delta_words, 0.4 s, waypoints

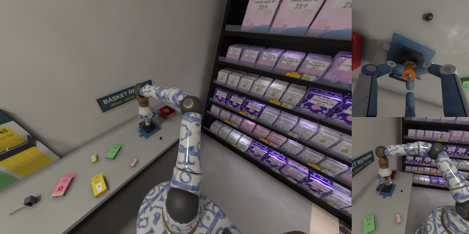R -192 567 590, 0 100 1, -77 1 -64, 21, tips 0 -20 132, 14 8 132, -16 8 132. Base. Camera 651, 0 66 75, 100 0 0

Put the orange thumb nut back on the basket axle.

R left 1 away 2 cw 52 tipleft 1 close 15t500508496i489493492m511492492 B500500500
